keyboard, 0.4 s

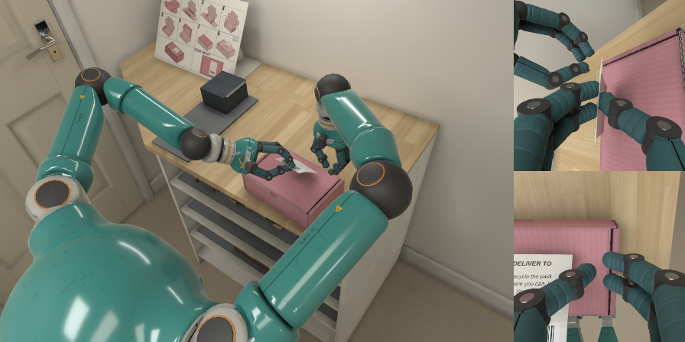R 111 772 709, 1 100 3, 78 1 -63, 6, tips 0 -12 146, 12 11 146, -12 11 147. L 3 753 700, 87 48 10, -40 81 -43, 0, tips 0 6 145, 12 -6 147, -12 -7 146. Base. Camera 913, -7 74 67, 100 10 0

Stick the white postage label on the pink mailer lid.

R> a17 f5 w14 e2 L> a1 f19 q1 index 0 1 0
